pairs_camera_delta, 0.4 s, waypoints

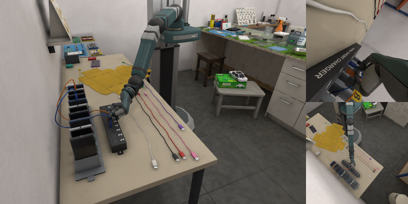R -201 62 829, -85 45 -28, 50 48 -72, 0, tips 17 40 107, 19 53 110, 7 45 63. Base. Camera 556, 0 -86 -51

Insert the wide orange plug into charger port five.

position x=+0 y=+9 z=+7 rotation rx=+0.1 ry=+0.0 rz=+0.0 thumb thumb_x=+6 thumb_y=+28 thumb_z=-24 index index_x=+7 index_y=-28 index_z=-27 middle middle_x=+0 middle_y=+0 middle_z=+1
